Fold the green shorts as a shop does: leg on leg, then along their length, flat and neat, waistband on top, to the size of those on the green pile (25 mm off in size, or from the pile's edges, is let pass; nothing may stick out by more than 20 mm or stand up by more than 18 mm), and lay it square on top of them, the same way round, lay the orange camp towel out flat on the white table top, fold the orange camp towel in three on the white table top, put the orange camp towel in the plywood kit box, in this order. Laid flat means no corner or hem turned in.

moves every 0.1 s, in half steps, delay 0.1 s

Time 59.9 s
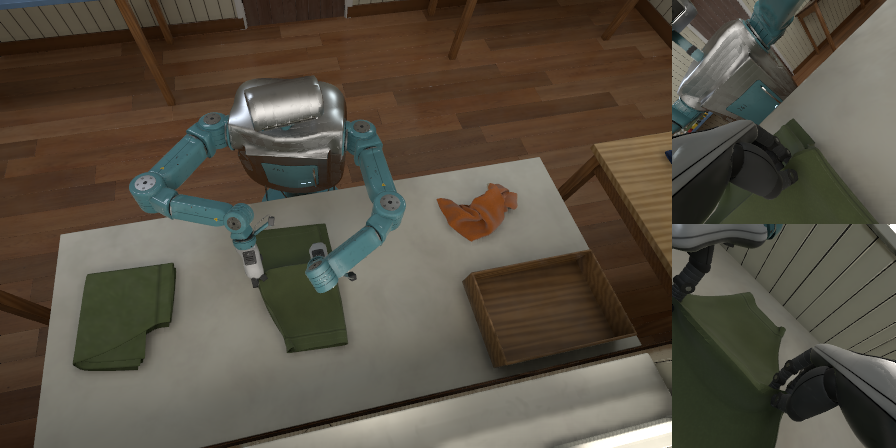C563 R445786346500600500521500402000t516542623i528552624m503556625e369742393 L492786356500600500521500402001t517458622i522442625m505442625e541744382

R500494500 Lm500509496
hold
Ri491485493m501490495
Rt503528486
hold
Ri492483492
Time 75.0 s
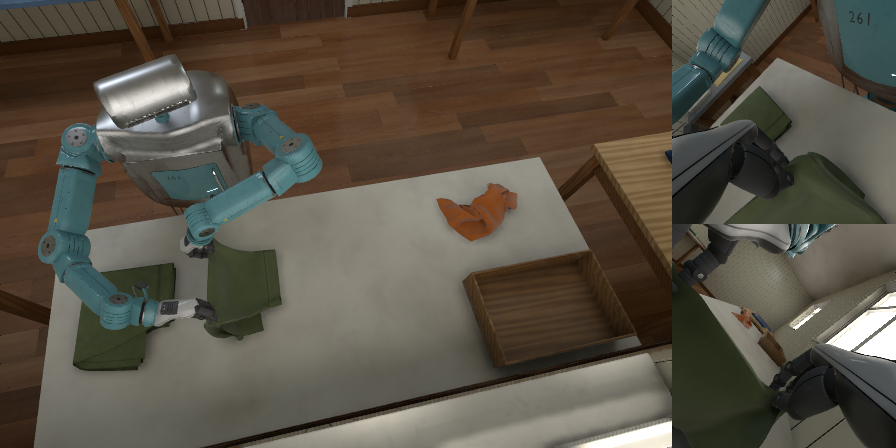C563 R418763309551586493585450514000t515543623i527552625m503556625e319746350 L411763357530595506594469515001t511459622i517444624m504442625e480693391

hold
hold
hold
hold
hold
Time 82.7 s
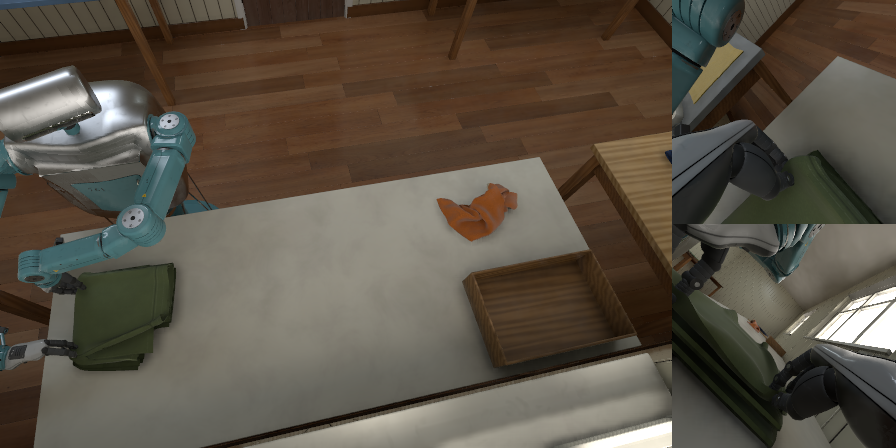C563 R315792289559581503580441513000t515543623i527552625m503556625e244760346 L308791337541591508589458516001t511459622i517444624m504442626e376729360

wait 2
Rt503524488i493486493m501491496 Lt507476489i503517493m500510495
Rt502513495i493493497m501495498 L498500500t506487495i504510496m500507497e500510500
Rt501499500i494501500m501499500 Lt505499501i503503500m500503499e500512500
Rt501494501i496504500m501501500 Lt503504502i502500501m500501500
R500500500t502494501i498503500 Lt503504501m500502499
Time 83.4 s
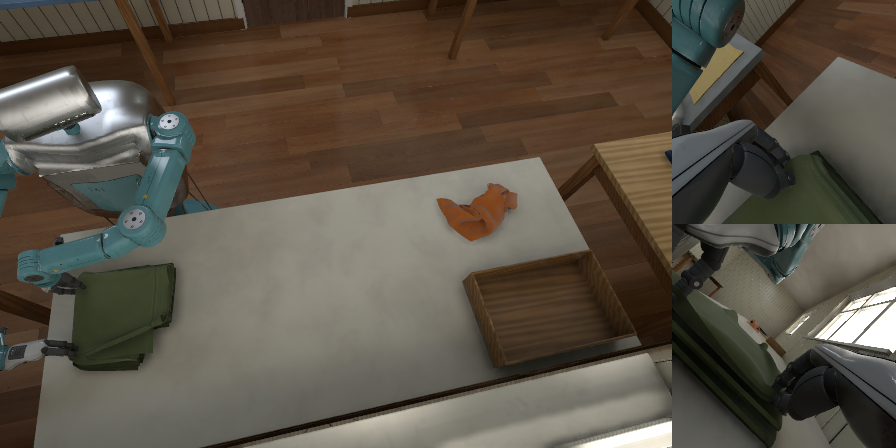C563 R315792289559581503580441513000t513542623i523554625m504556625e244760346 L308791337541591508589458516002t512460623i521444625m504442626e376730360

Rt501495501i498502500 Lt503503501
Rt500496500i498504500m500503500 Lt502504500i500498499m500499499
Rt500498500i499503500 Lt502504500
Ri501501500 Lm500498500
hold
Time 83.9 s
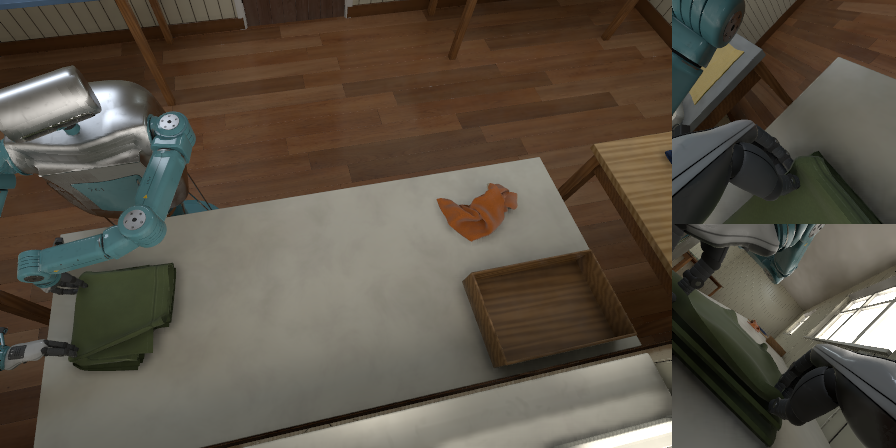C563 R315792289559581503580441513009t515535624i520559625m504559625e244760346 L307791337541591508589458516009t516466624i521442625m504442625e376731360

Rt500498500i501502500m500502500 Lt500502500i500497500m500497500
R500498500 Lt499501500
Rt500496500i500504500m500504500 Lt499502500i500496500m500496500
L500498500
hold
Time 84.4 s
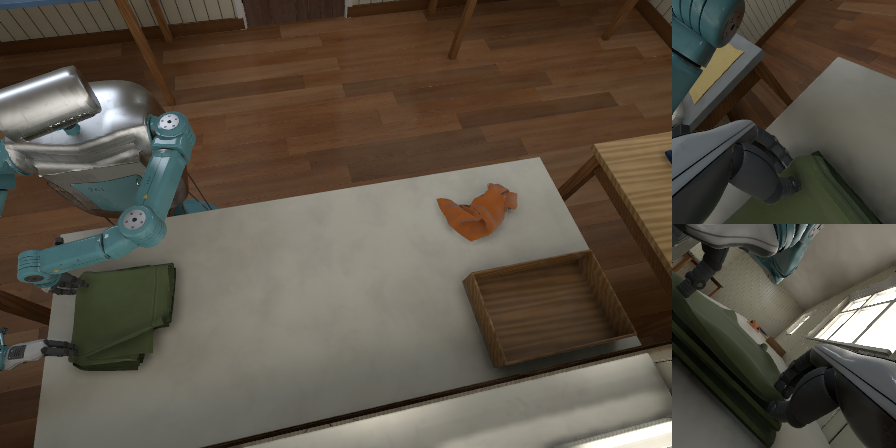C563 R315791289559581503580441513015t515532624i521562625m504562625e244760346 L308791337541591508589458516016t516469624i521438625m504438625e376731360

hold
Rt500497500i500503500m500502500 Lt500503500i500497500m500497500
Rm500502500
Rt500498500 Lm500498500
hold
R502498500t500498500i500502500m500503500 Lt500503500i500498500m500498500
Ri500502500
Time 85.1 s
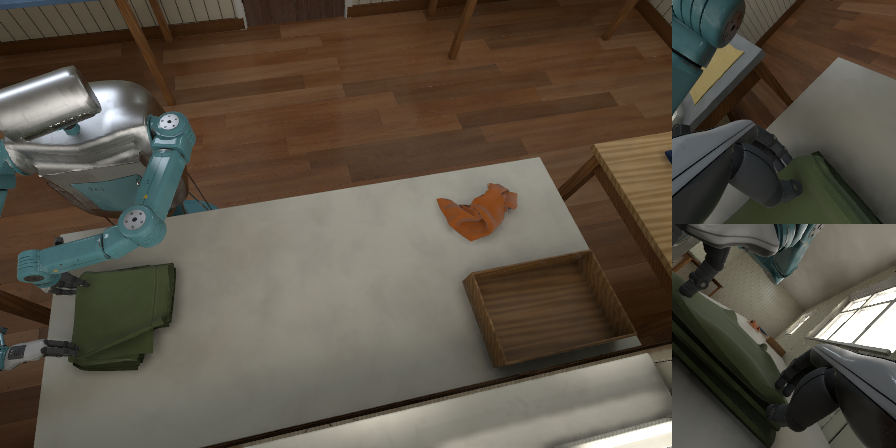C563 R315791289559581503580441513022t515528624i521566625m504565625e244760346 L308791337541591508589458516023t515472624i521434625m504434625e376730360

Rt500498500 Lt500502500
hold
Rt500497500i500503500m500502500 Lt500502500i500497500m500497500
Rm500502500
L500498500t500502500
hold
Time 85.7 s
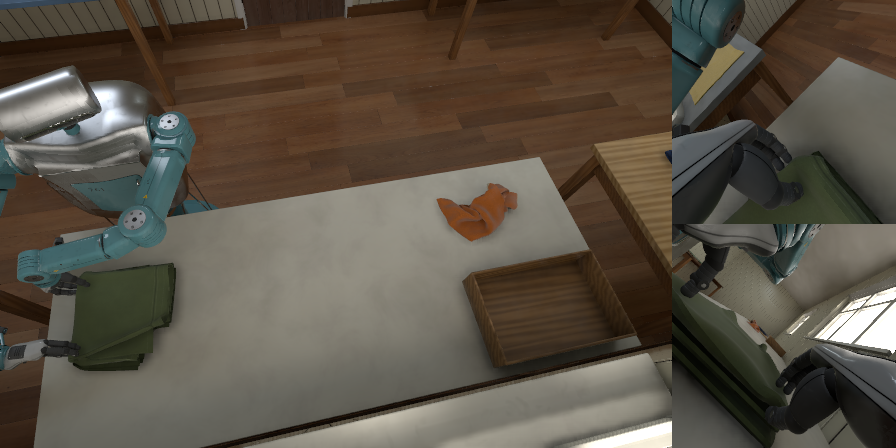C563 R315791289559581503580441513030t515525624i521570625m504569625e244760346 L308791337541591508589458516030t515475624i521430625m504430625e376731360

R498498500 L500498500
R498492500500500504500 L500494500500500502500
R498486500500500508500 L500488500500500506500
R500482500497500510500 L500482500500500508500
R498480500497500512500 L500480500498500508500
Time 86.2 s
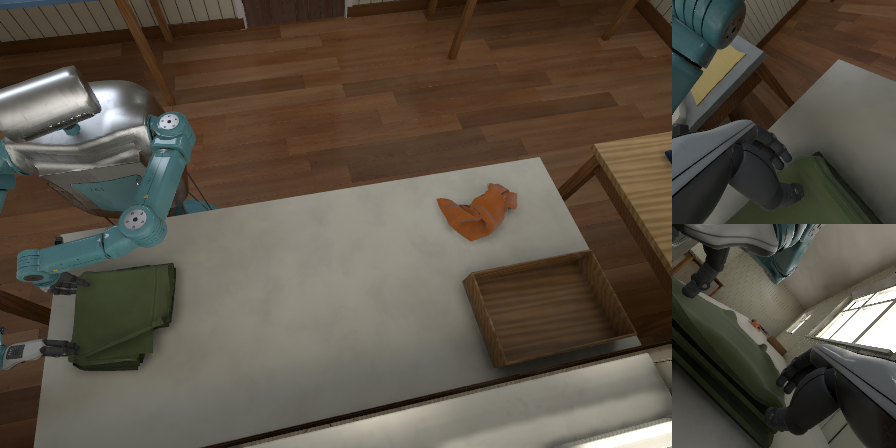C563 R315790289557582503581444513031t515524624i521570625m504570625e243758346 L307789337539592508590460516032t515476624i521429625m504429625e377730360

R496478500497500514500 L500480500497500510500
R498478500497500514500 L500480500499500510500
R500476500497500512500 L500478500499500510500
R498476498497500512500 L498478500498500508500
R496478498497500514500 L500480500498500508500
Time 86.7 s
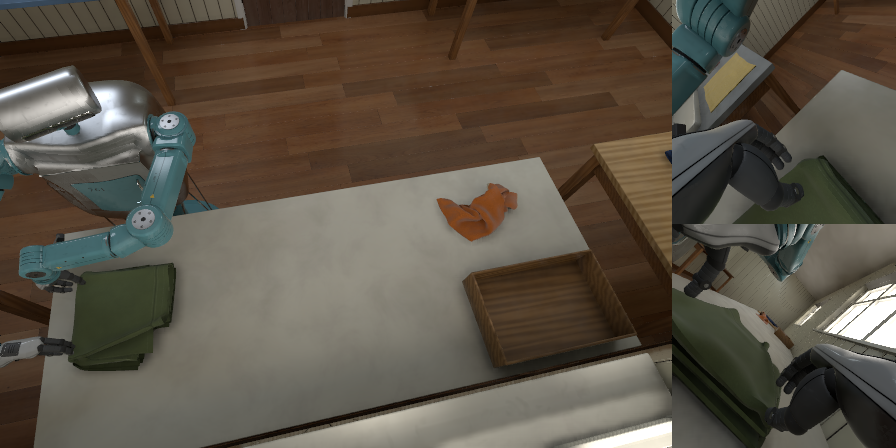C563 R314784289547588501587454515031t515524624i521570625m504570625e241754345 L307784337531595507593468516032t515476624i521429625m504429625e382729360

R498480500497500512500 L500482498500500508500
R500484500498500508500 L500486500500500508500
R500490500498500506500 L500492500
hold
hold
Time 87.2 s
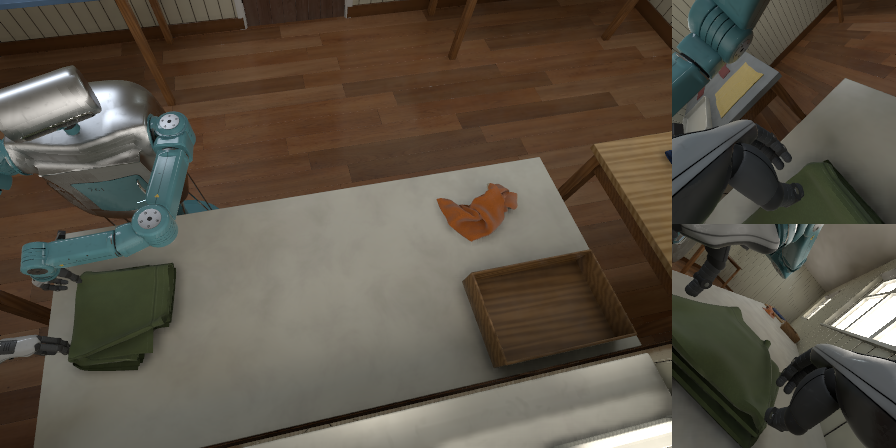C563 R313780289538592499591462516031t515524624i521570625m504570625e240750344 L307780337525597506595474517032t515476624i521429625m504429625e385728360

hold
R502502500502500506500t501502500i500499500m500499500 L502500502498500504500t500499500i500499500
R504502500501500512500t501508499i500495499m500498499 L504500506498500508500t500493499i500503500m500502500
R510502501501498518500t500504500i500496500m500496500 L507502510497500512500t500498500i500501500
R512502503501498520500t501508498i500495499m500497499 L509504513497500514500t500496500i500504500m500505500
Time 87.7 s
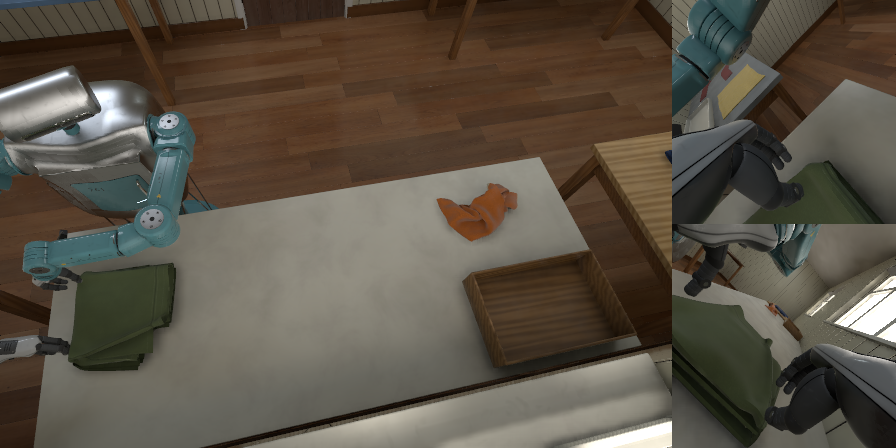C563 R313780289534594499593466515028t515526624i521569625m504569625e240748343 L307780337523597505596477517030t515475624i521429625m504430625e387729360

R514506501499500522500t500499501i500500501m500499501 L509508515497500516500t500497500i500504500
R514508501499500524500t500502500i500496500m500496500 L509508515497500516500t500497500i500506500m500505500
R512510501501498524500t499500501e525474485 L509510515497500516500t500497500i500504500m500505500
R510510501501498524500t500503500i500495500m500495500 L507512512497500514500t500497500i500504500m500505500
R510512501501498520500t500503500i500496500m500495500 L506514508497500514500t500497500i500504500m500505500e528516508
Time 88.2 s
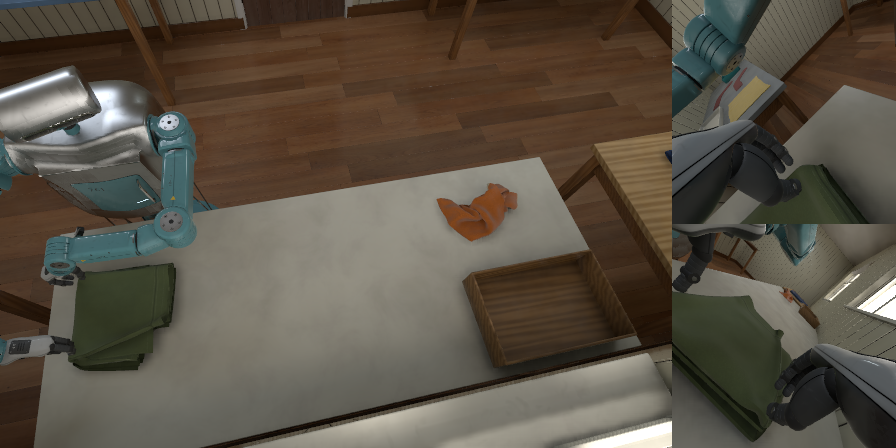C563 R316782289514599500598486517018t515530624i521563625m504564625e246743339 L309782341509600502598491517019t515470624i521436625m504436625e397734361

R506514500499500518500t500504500i500496500m500495500 L506514506497500512500t500497500i500504500m500505500
R504518502499500514500i500496500m500496500 L504516504500500508500t500497500i500504500
R502518502500500508500i500499500m500499500 L502520502500500504500t500497500i500503500
R502522500t501508498i499494498m500497499 L500522502t500493498i499504499m500502499
R502524500t500501500i500499500m500499500 L502524502t500499500i500501500m500500501
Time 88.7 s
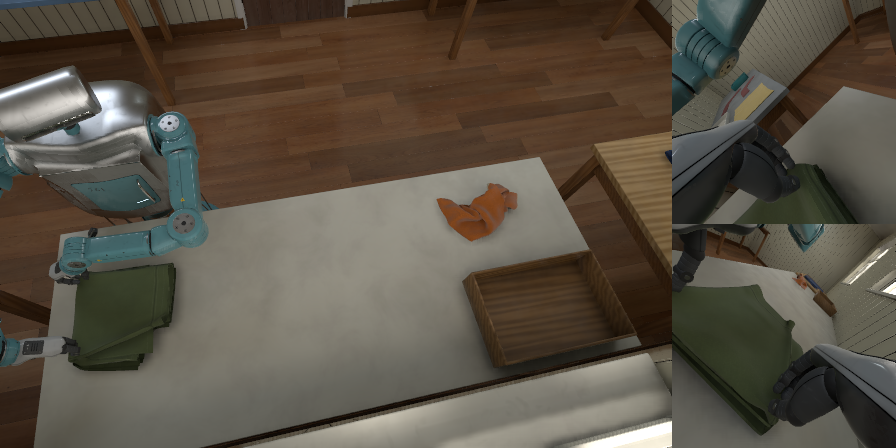C563 R317786289500600500599500517008t515535624i521558625m504558625e251741338 L309786342500600500598500517008t516465624i521442625m504443625e403738363

R502524500t500504499i500497499m500498499 L502524500t500497499i500502499m500501499
R500522500t501509497i500494498m500497499 L500522500t501492498i500505498m500503499
R500516500t500499500i500501500m500501500 L500516500t501486495i499509496m500506497
R500510500t500501500i500499500m500499500 L500512500t501489496i499508497m500504498
R500506500t500505499i500497500m500498500 L502508500i500506498
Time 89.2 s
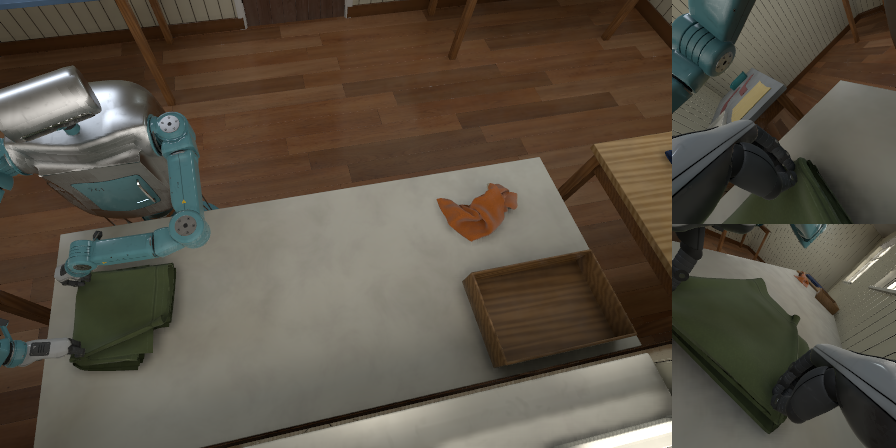C563 R317791289500600500599500517000t516541622i521553624m504555624e252744338 L309791342500600500598500517000t516457622i521446623m504446624e403741363

Rt500507498i500496499 Lt501498499i500504499m500500501
Rt500506498 L502504500t501499500i500503499
Rt500502499i500499499 Lt501500500
Rt501500500i499500500 Lt501501501i500502500
Rt500499501i500501501m500501501 Lt501503501i500501500m500499500
Rt500498501 Lt500504502m500498501
Rt500498501i500502501 Lt500505502i499500500
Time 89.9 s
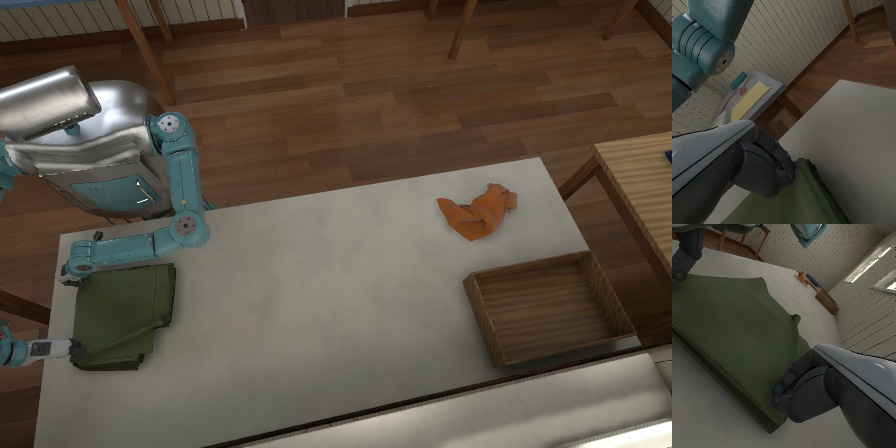C563 R317792289500600500599500517000t515540623i521553624m504554625e252744338 L309792342500600500598500517000t515456622i521446624m504447624e403742364

Lt500505502i500499500
Lt500505502i500499501
Lt500505502
Rt500499500 Lt500506502i500499501
R500498500 L502500500
R500492500 L502494500m500499501
R500482500 L504484500m500498501
R500476504 L506478502t501505501i500497500m500497501
R499474510 L508476502t501506501i500495501m500494501
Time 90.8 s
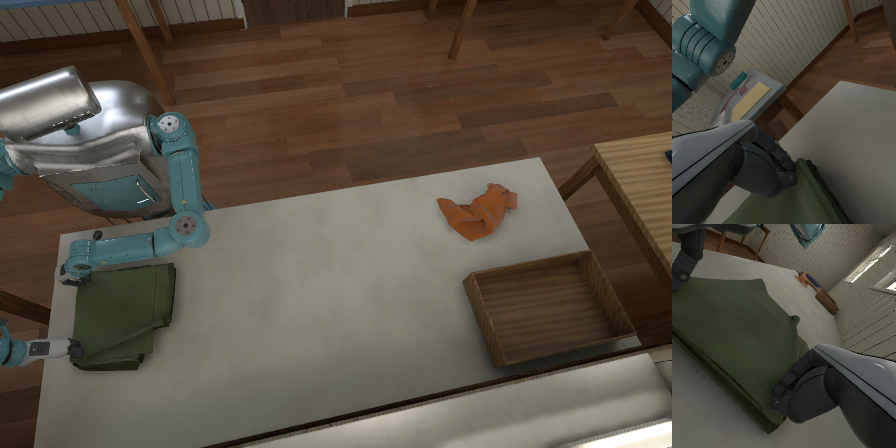C563 R317790289500600500599500517001t515539624i521554625m504555625e251743338 L310790343500600500598500517000t514461624i521445625m504446625e403741363

R499478514t500498500i500503500m500503500 L512476503t500502500i500497500m500497500
R497482526 L524482507t500505500i500494500m500494500
R494488538 L533486512t500501500i500498500m500498500
R492494546 L541492512t500506500i500494500m500494500
R491498548e459498514 L543498512t500502500i500498500m500498500e543494516
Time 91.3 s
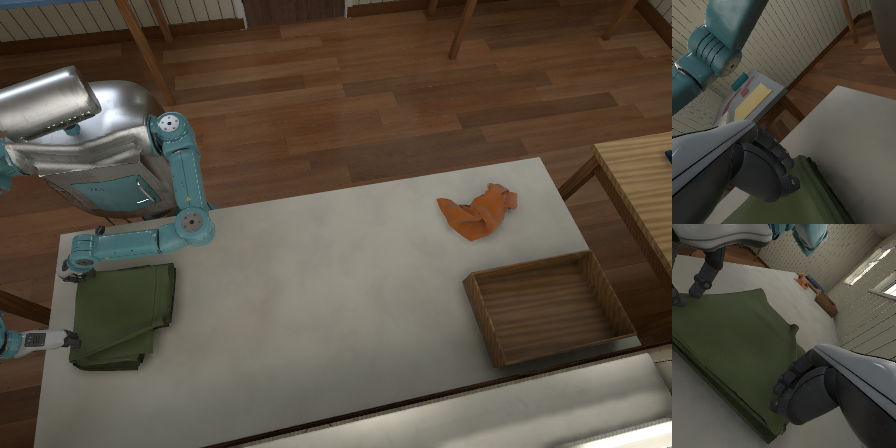C563 R316785295500600499599500517005t515537624i521557625m504557625e245742339 L315785344500600500598500517013t515467624i521439625m504439625e408738365

R493504548 L543506514t500506500i500494500m500494500e543496518
R493510548 L541510514t500502500i500498500m500498500
R494516536 L532516510t500505500i500496500m500496500
R497520520 L520522505m500497500
R497524510 L510526503
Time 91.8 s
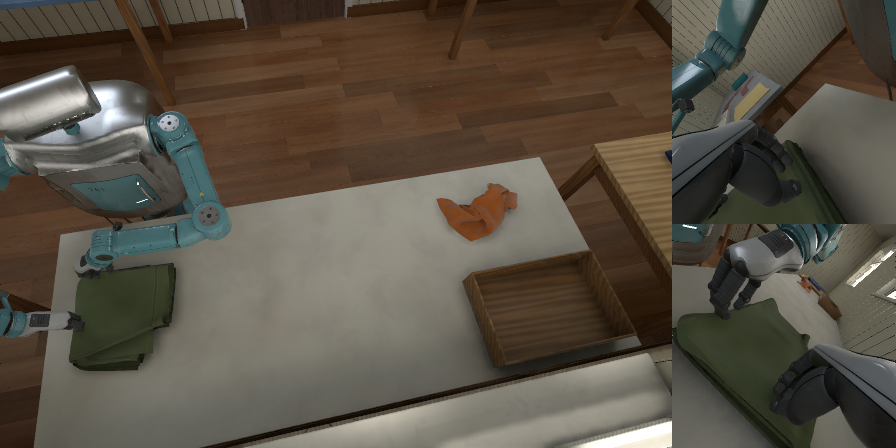C563 R315786307500600499599500517005t515537624i521557625m504557625e236743343 L325786347500600499598500517023t515472624i521434625m504434625e419739369

R498526506 L506526502m500499500
R500522502 L502520500
R500518500t500499501 L500516500
Ri501501501
R500510500
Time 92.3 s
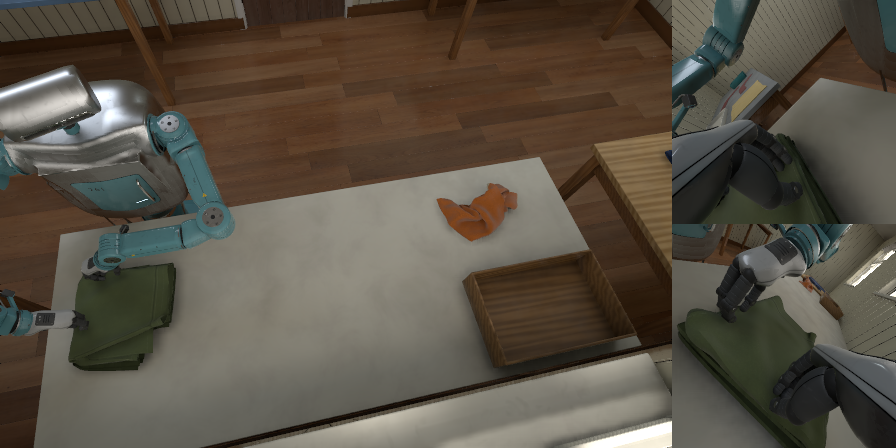C563 R314791308500600500599500517004t515537624i521556624m504557625e235745344 L327791348500600500598500517027t515474624i521432625m504432625e420742370

Ri501503502m500501501 L502506500
hold
Ri500504501 Li501499500m500499500
Rt500498501i500505501
hold
Ri500505502 Lt501501501
Rt500497500i500505501
Ri501506501m499502501 Li500500501m500499501
R500504500 L502502500
R500498500t500497501i501507502m500503501 L502496500
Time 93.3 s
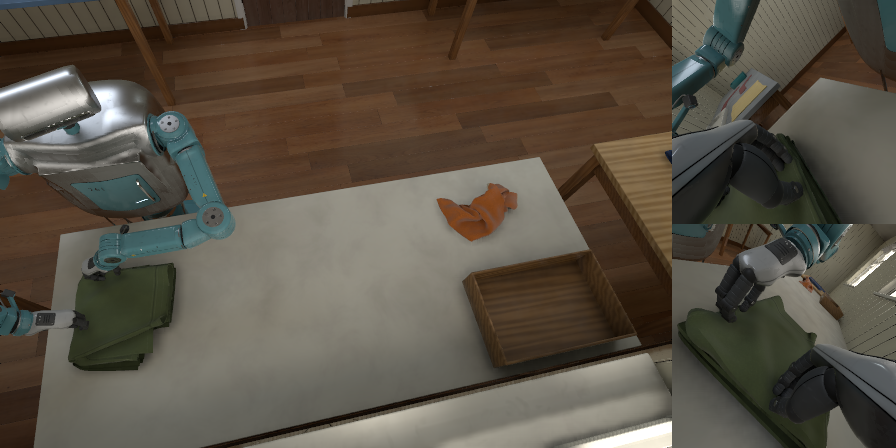C563 R314791308500600500599500517005t515536624i521556625m504557625e235746344 L327791348500600499598500517028t515474625i521431625m504432625e420742370

R504490498 L504488500
R508480498t501497500i500507502m500504501 L504480502
R514476495t500499500i500505501 L508476502i500501500
R523476489t500501499i500502500m500500499 L512478503t500500499i500501499m500501499
R541482480t500498500i500500499m500502499 L524482503
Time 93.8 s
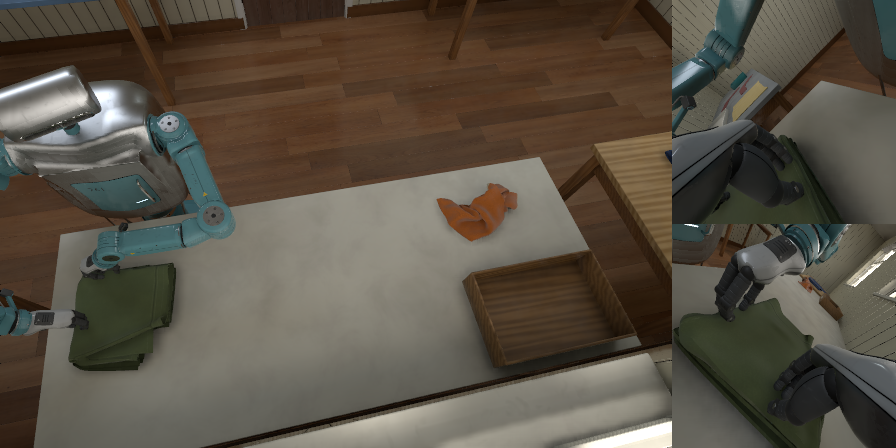C563 R316788308500600500599500517015t515533625i522564627m504561626e236744343 L328788348500600500599500517029t516475625i521431626m504431626e421740370

R560486471t500500499i500496498m500500499 L536486504
R572492466t500495500i500501499m500505500 L546492507
R578496464t500498500i499500500m500501500 L548498509
R580504464t500494500i500505500m500505500 L548504509
R576510464t500498500i500501500m500501500 L546510508e537498528
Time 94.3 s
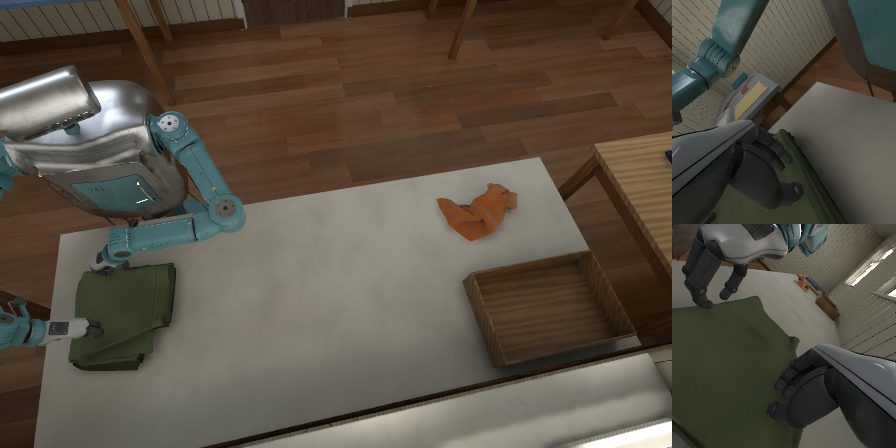C563 R331785300500600500599500517018t515530624i521564625m504564625e254742338 L337785350500600499598500517028t516475624i521432625m504432625e429738376

R558516471t500496500i500504500m500504500e574490494 L536516506e527500523
R535518482 L522520503
R517522491 L510522503
R508526494 L504526500
R506524496 L502522500t499501500i500499500m500499500
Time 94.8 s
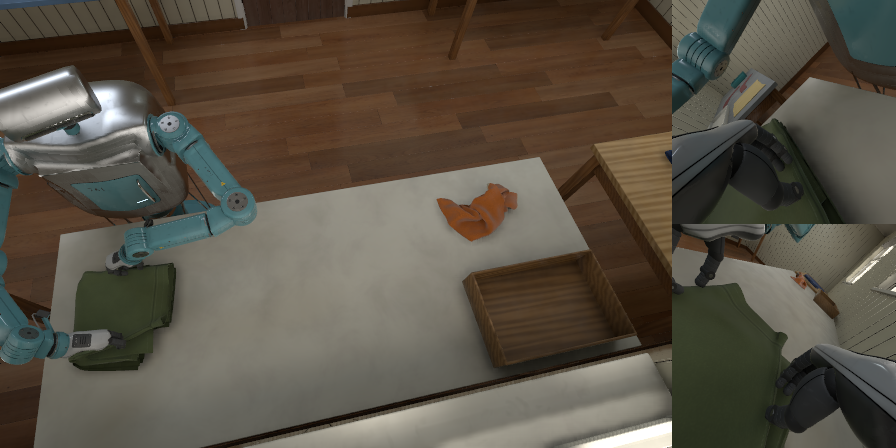C563 R344789294500600500598500517027t515526624i521568626m504568625e271741336 L345789351500600500598500517028t516475624i521432625m504432625e435739381

R502518500 L500516500t500497500i500502500m500501500
R500510500 L502512500t500493499i500505499m500502500
R500506500 L502508500t501488497i499508498m500503499
Lt501492498m500503500
Lt500497500i500503500m500501501
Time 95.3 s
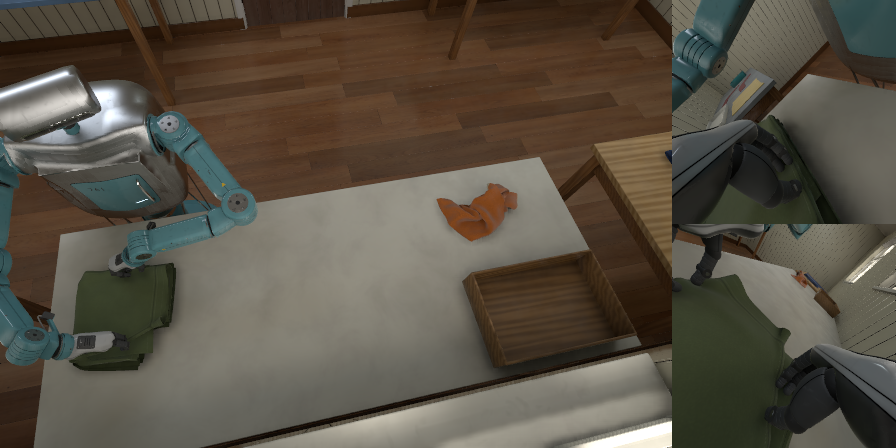C563 R345792294500600500599500517028t515525624i521568625m504568625e272743337 L345792351500600499598500517021t516470623i521435625m504434624e435741381

Lt500503501i500500501m500500501
Ri500501500
Lm500501500
Lt499503501
Li500499500
Lt500503501m500500501
R500502500 L502500500
R500496500t500501500 L502494500
R504486502i501500500 L502486500
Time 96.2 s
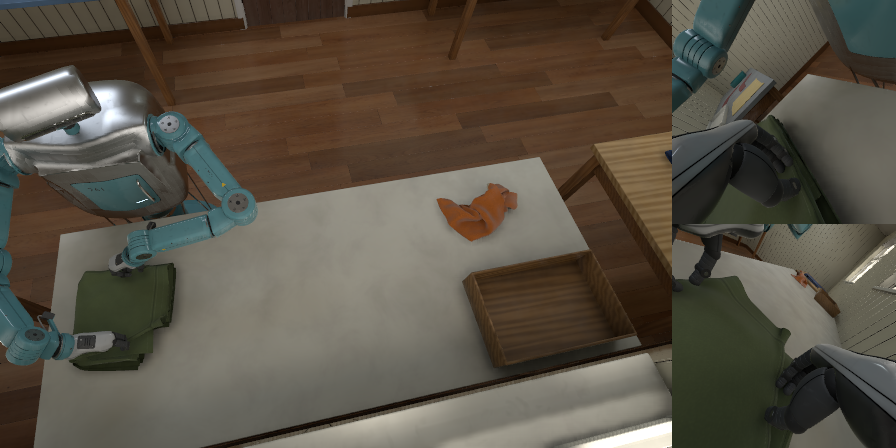C563 R345792294500600500599500517028t515525624i521568625m504568625e272743337 L345792351500600499598500517019t515469624i521436625m504435625e435741381

R506476504 L504476500t500502501i500499501
R511470511t500505499i500497499m500498499 L508470502t500503501i500497501m500498500
R517472517t501515497i499491498m500495499 L512472503t500501500i500499500m500499500
R532476530t502524492i499485495m501492497 L522478503t500501500i500499500m500499500
R552480545t503527489i499483494m501490497 L534482504t500499500i500501500m500501500
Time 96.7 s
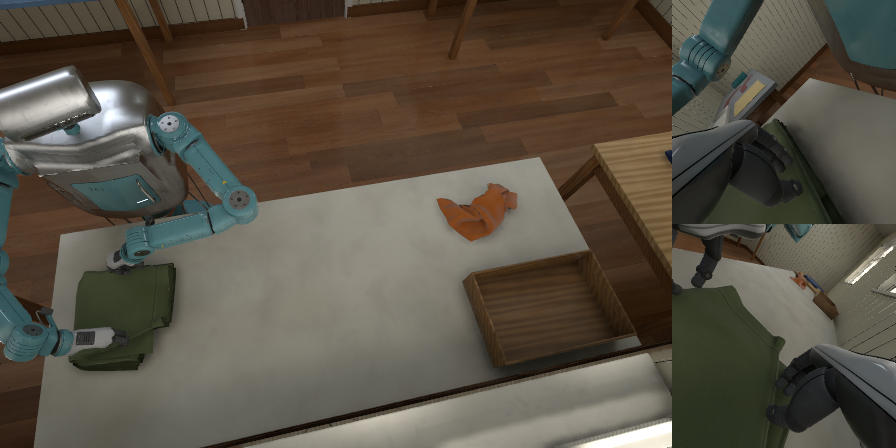C563 R347786296500600500599500517020t515530624i521565624m504566625e272741336 L347786351500600500598500517024t515472625i521434626m504434625e437738382

R567486558t499494503i500503502m500498501 L542488506
R573494564t499489505i500507503m500503502e530494502 L546496508
R573504564t500498502i500500501m500501501 L548506509m500501500
R571510564t500496502i500499501m500498501 L548512507i500501500
R557516553 L538518506t500499500
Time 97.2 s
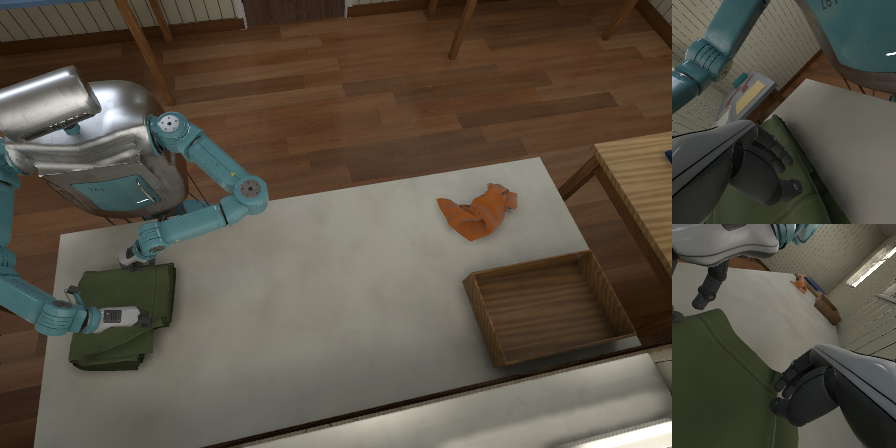C563 R364783310500600500599500517009t515537623i521561624m504562624e278739337 L358784353500600499598500517022t515472625i521435626m504435625e444737390

R536520534t500497501i500503501m500501501 L524522503
R519526517t500507498i500497499m500499499 L512526501e505504510
R510530507t500499500i500499500m500499500 L506530500e504506506
R506528504t500503499i500497499 L504528500e502508504
R502522502t501507498i500495498m500497499 L502522500
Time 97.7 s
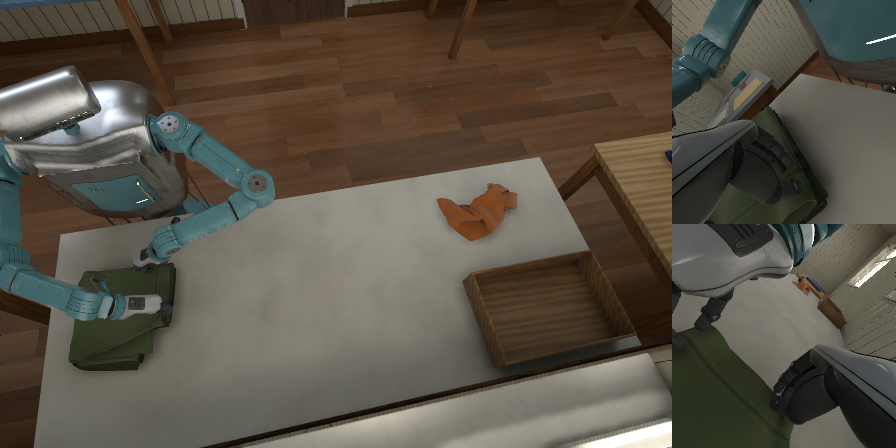C563 R373789319500600500599500517004t515540623i521558625m504559625e284742339 L364790354500600500598500517020t516471624i521436626m504435625e447738395

R500512500t501513495i500492497m500496498 L500514500
R500506500t501508498i500496499m500497499 Li501499500
hold
Rt501502499 Lt499501500
Rt500501500i500498500 Li501497501
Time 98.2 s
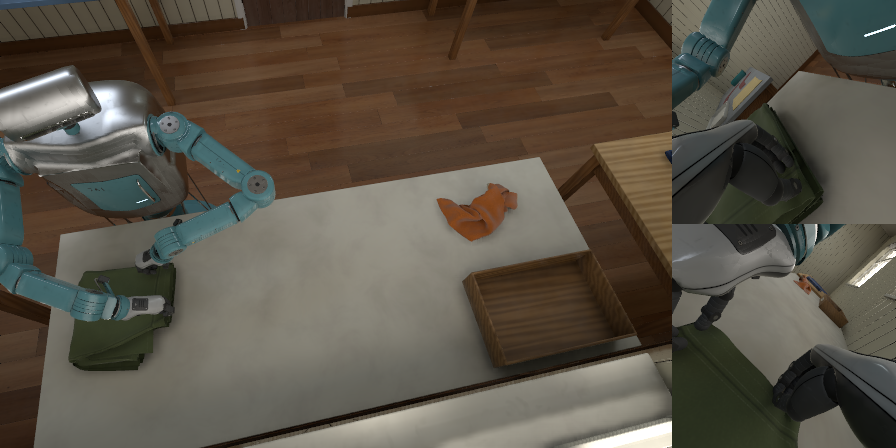C563 R373792319500600500599500517000t515544622i521555624m504555624e284744339 L364792354500600499598500517019t515471624i521438625m504436625e447739396

Rt500498500i500499500m500501500 Li501496501
Rt500497502i500501501m500501501
Rt500497502 Li500495501
Rt500497502i500502501m500501501
Rt500497501 Lt499501500i500495501
R500502498i500501500
R500502496 Li500495501
R500502494
R501502490 Li501494502
R501502488
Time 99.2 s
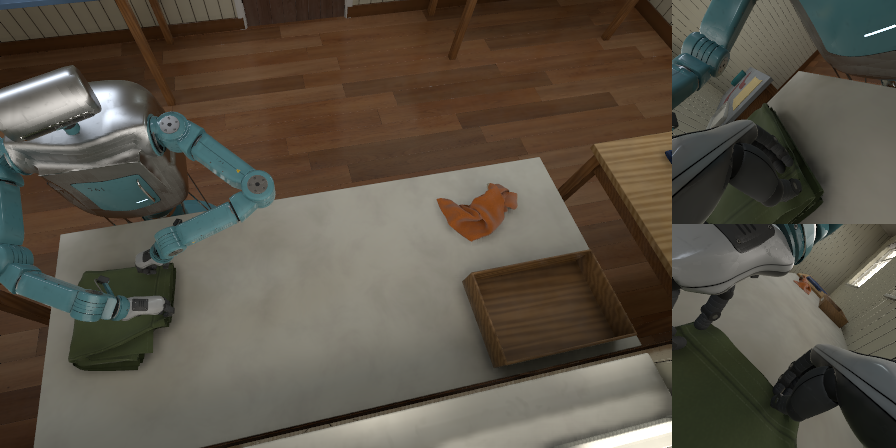C563 R373792319500600500599500517000t516541624i521556625m504556625e285744339 L364792354500600499598500517020t515470624i521437625m504436625e447739396

R501502486
R501502484t499498501 Lt499501500
R503502484
R503502486
R501502486 Lm500500501
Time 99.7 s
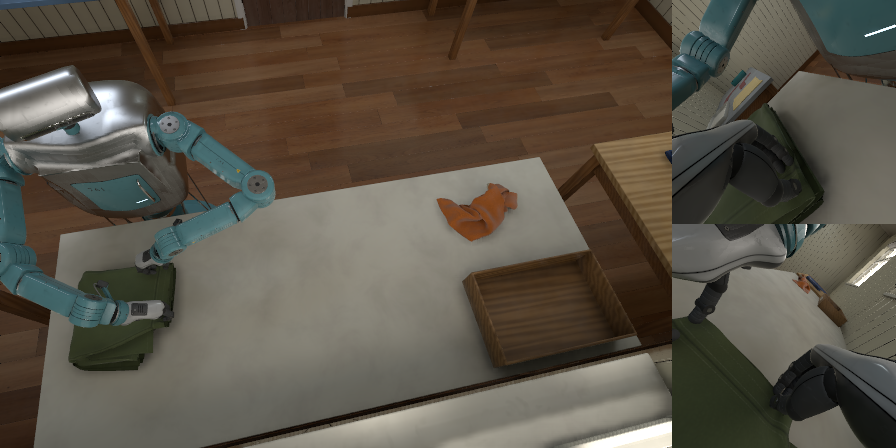C563 R374792315500600500599500517001t516540624i521556625m504556625e287744340 L364792354500600499598500518020t515471624i521435626m504436625e447739396

R501502486
R501504486
R503504486 Lt499501501i500497501
R503506488
R501506490
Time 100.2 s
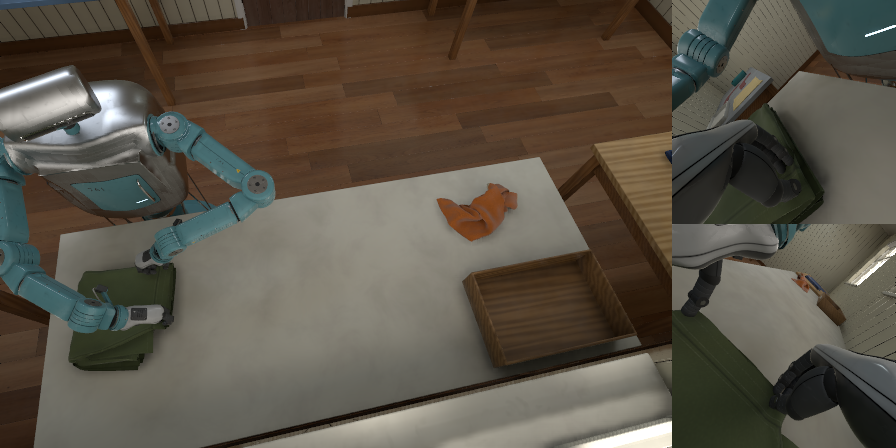C563 R374792312500600500599500517001t517540624i521556625m504557625e289743340 L364792354500600499598500518020t515471624i521435626m504436626e447739396

R500506492
R500506492 Li501498500
Lm500500499
Lt500501500
hold
